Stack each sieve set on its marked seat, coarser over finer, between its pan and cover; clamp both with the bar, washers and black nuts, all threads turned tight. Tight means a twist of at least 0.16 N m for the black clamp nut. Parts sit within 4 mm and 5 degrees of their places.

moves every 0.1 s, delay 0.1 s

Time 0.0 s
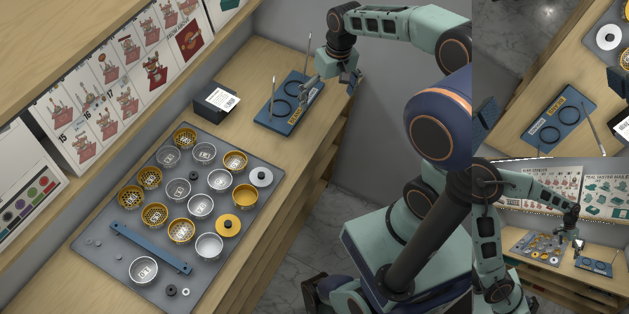C554 R565736473499600501407499462138e603630403

hold
R498499498
R495497495
R488499489500499500500
R481505483500498500500
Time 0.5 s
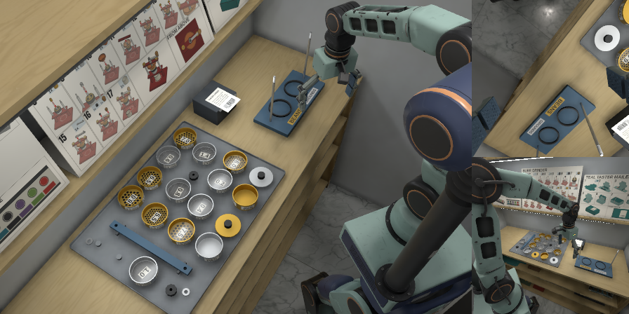C554 R563735471499600501407499462138e603629402

R475512477501495500500
R471517472501491501460
R467520469501488501460
R465522468502487501460
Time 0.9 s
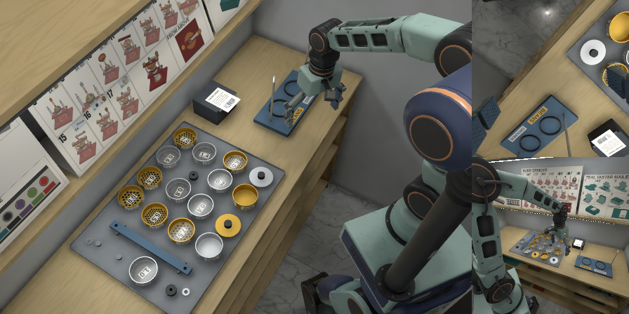C554 R552741460499600502412500453136e601629400

R465523467502485501460
R466523467501484502471
R465523467501483502500
R465523468502482502500
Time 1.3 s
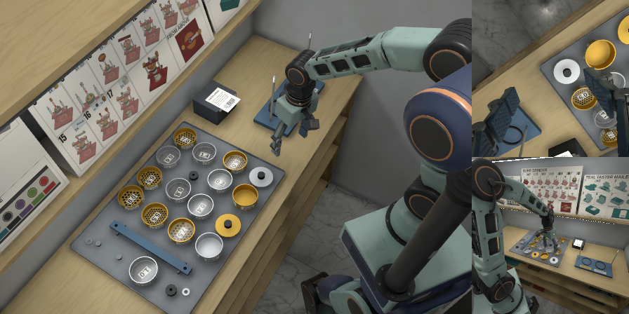C554 R536751446497600504425500434091e596630401

R465523468502482503500
R466523468501482503500
R467523469501482503500
R466523468501482503500
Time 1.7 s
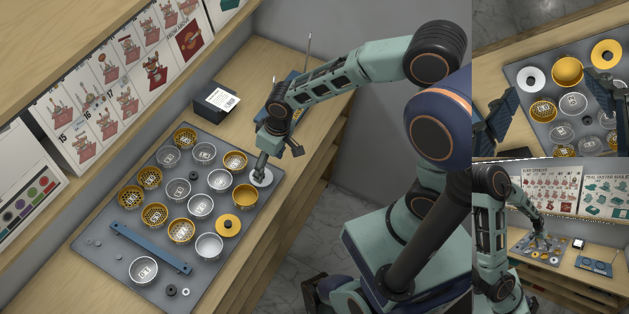C554 R522762432493600505445500416091e588633403

R466524468501482503500
R466524469500482503500
R466524468500483503500
R466525468500484503500
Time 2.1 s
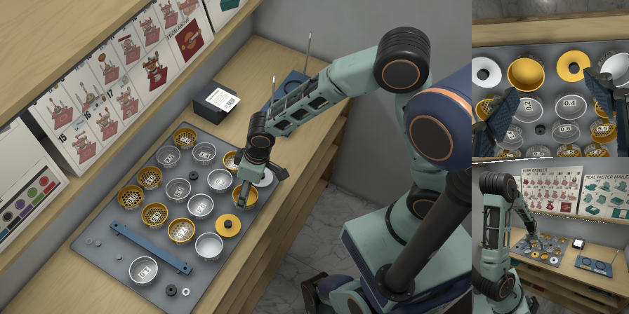C554 R507772418488599504470500405091e576638405

R466525468501485503500
R467524470501486503500
R470523471500487502500
R474521475500490502500
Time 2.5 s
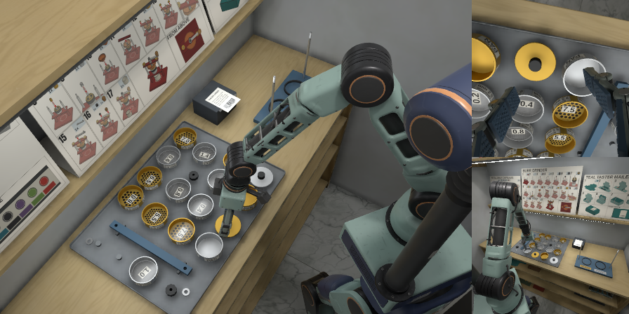C554 R492783404484599502492501400091e562646404

R478518479500493502500
R482516483500495501500
R487514488
R491511493
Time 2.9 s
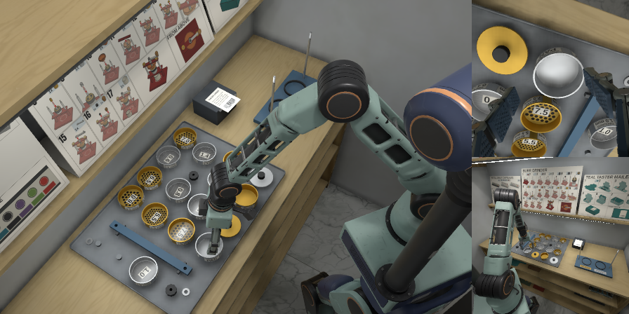C554 R483791395483599500502500400091e552654401

R496507496
hold
R500500500
hold
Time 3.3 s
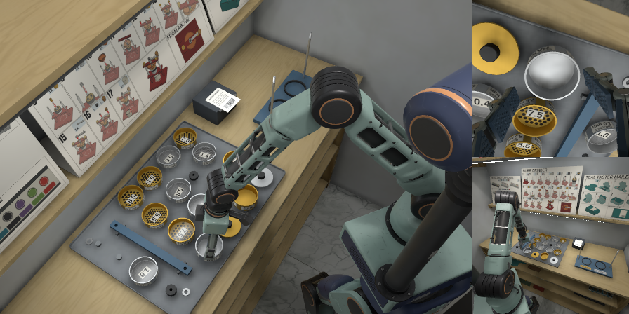C554 R482793393483599500502500400091e548657400

hold
R500504499
R500509498499500501500
R499514498
R500516498
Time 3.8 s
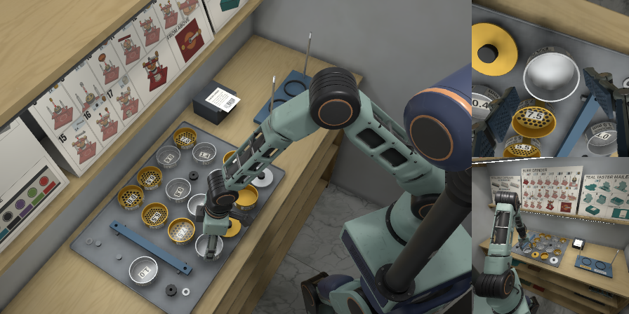C554 R482795393482598499502500400091e548658400

R500515498
R500512500
R500507501
R500503500
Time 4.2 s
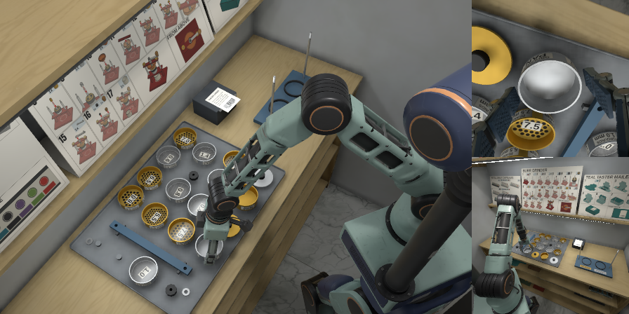C554 R481801392482598499502499400091e544662400

hold
hold
R500500500500500500481
hold
hold
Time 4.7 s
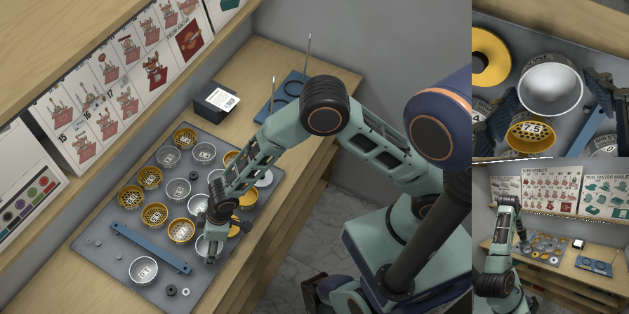C554 R481802392482598499502499400091e544662399

hold
hold
hold
R500500500500500500494
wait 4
R500494500
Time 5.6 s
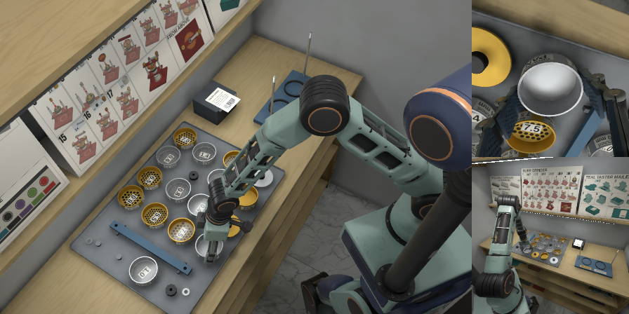C554 R481802392482598499502500400078e544662399

R501486501
R503477506
R507473512500501500500
R514473523500503500500
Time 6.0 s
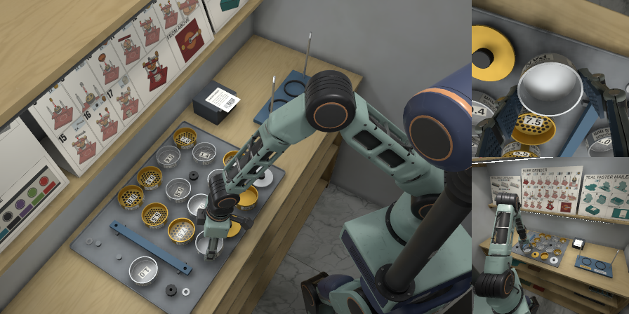C554 R482797393482598499502500400078e547658400

R520476533500506500500
R525481541500508500500
R527486544500509499500
R528490546500510499500
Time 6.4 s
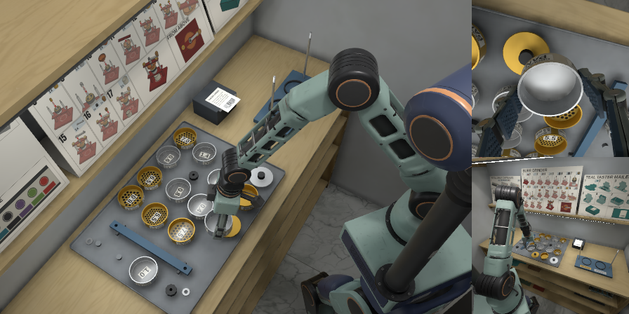C554 R490786407481598501494500400078e558650406

R527492546500510499500
R527494547500510500500
R528496547500511500500
R528497547500512500500
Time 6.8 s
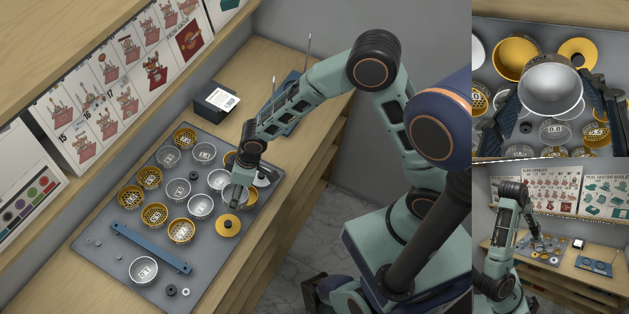C554 R502783427482598503479499402078e568646414

R528499546500512499500
R528500547500513499500
R528500547500513500500
R528500547501513500500
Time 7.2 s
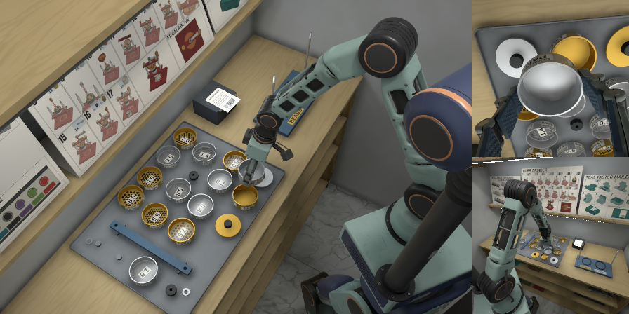C554 R514782448483598506461499408078e575645422

R528501546501513500500
R528502546500513500500
R528502547500513500500
R528502548501513499500
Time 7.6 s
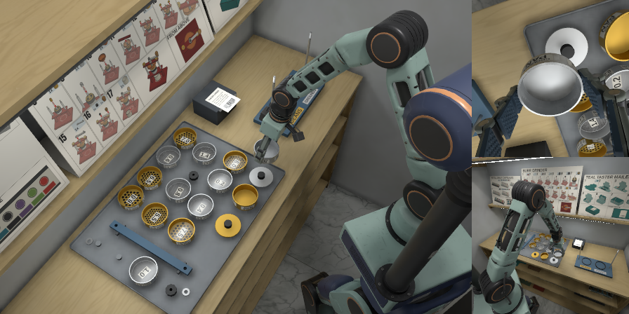C554 R526783468484598509444499417078e581646429

R527502547501513499500
R526502547501513500500
R527502548501513500500
R527501548500513500500
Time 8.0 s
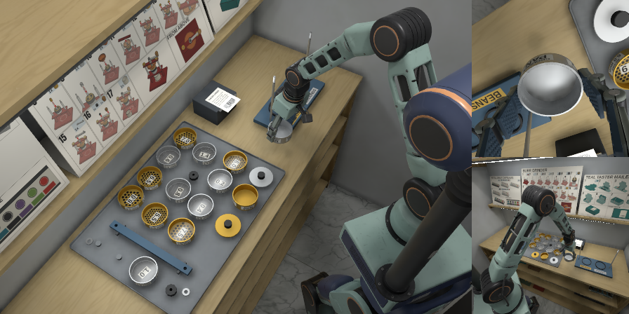C554 R538784489487598512429499430078e585650437

R526502547500512500500
R525502548501511500500
R525502549501511500500
R524501549501511500500
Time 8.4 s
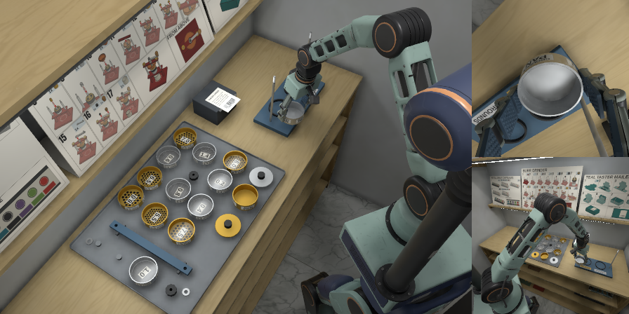C554 R549785511490599514417499444078e589656446

R523502549501511500500
R520502549501510500500
R516502548501508500500
R506501544501507500500
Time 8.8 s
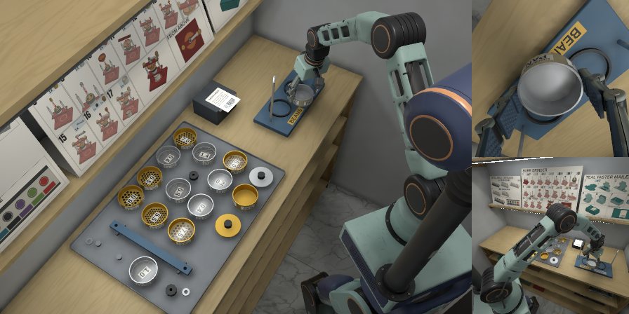C554 R559785532492599515409499458078e592666456

R495501538501506500500
R488503530501504500500
R487505523501502500500
R490507514
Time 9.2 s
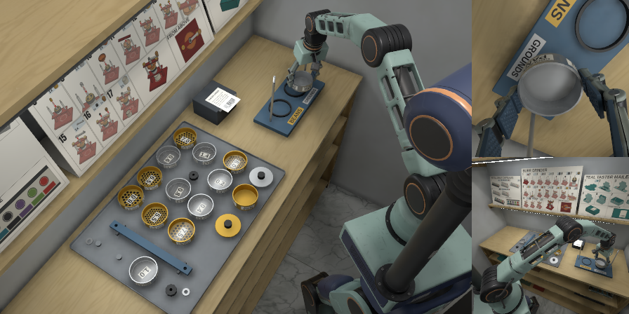C554 R558786549493599515406499466078e590681464

R494508508
R498506503501500500500
hold
hold
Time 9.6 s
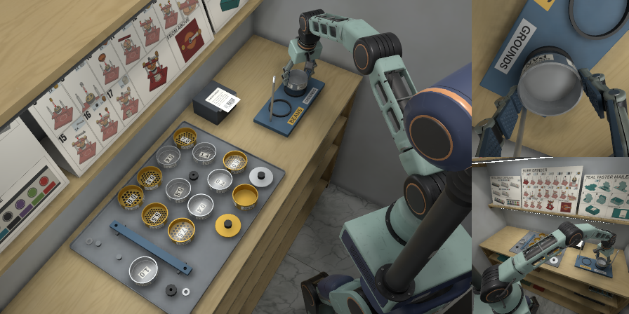C554 R555790553493598516406499467078e588687466

hold
hold
R499504501
R499509502
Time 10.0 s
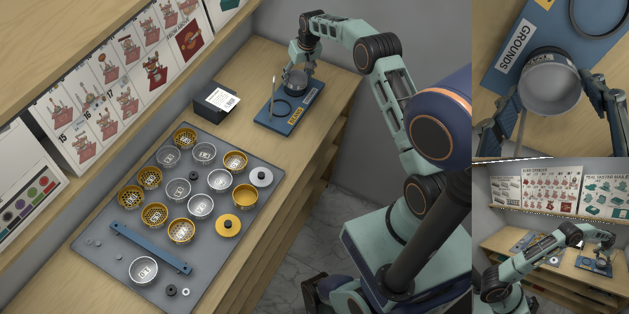C554 R555790553493598516406499467078e588687466

R499513502
R500513502501500500500
R500511501
R500508500
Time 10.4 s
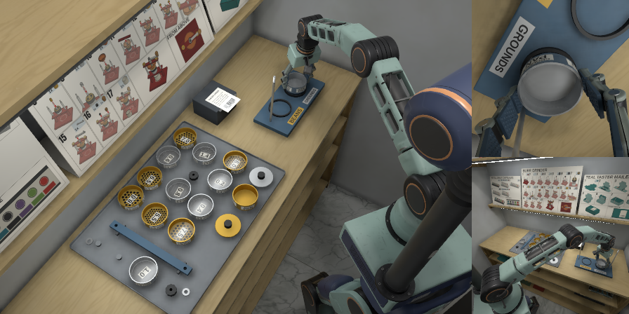C554 R555795554493598517406499467078e587691467

R500505499
R500502500500500500513
hold
hold
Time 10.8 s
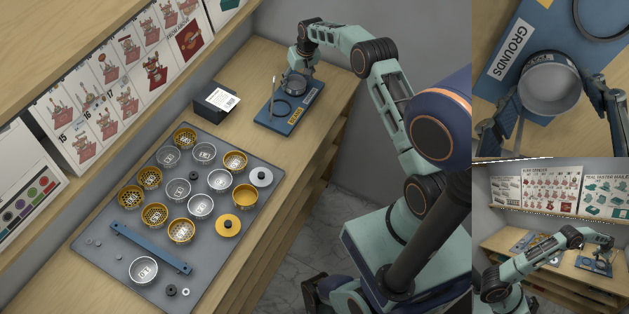C554 R555797554493598517406499467081e587692467

hold
hold
hold
R500492500
R501484499
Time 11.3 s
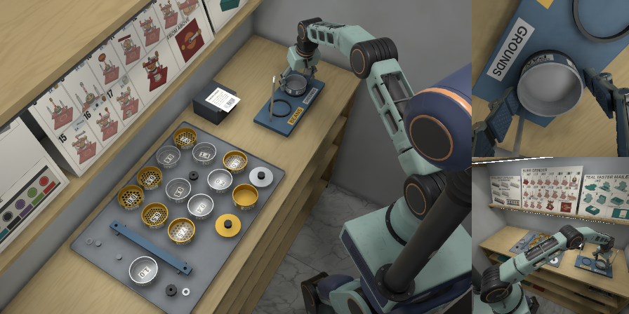C554 R555797554494598517406499467091e587692467

R505478493
R509478485
R514484472499500500500
R515493459
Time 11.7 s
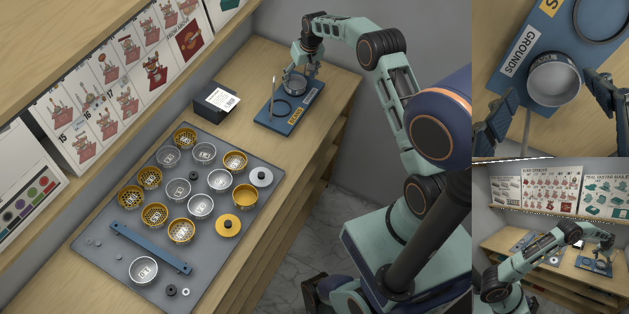C554 R558788549493598517406499467091e588683464

R506498451498499500500
R494499447497498499500
R486500446497498499500
R483500448497498499500
